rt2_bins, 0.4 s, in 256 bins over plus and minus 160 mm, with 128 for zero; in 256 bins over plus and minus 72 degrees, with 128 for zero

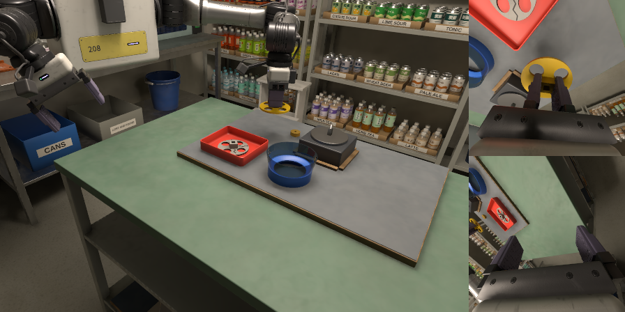R 421 -235 203, 20 39 -90, -26 -86 -44, 94. L 522 264 137, 0 0 -100, -72 69 0, 21. Base. Camera 1090 -397 468, -64 57 -51, 66 75 2

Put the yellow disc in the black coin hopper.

0 128 128 128 128 128 128 0 158 138 140 128 128 156 217 128 128 128
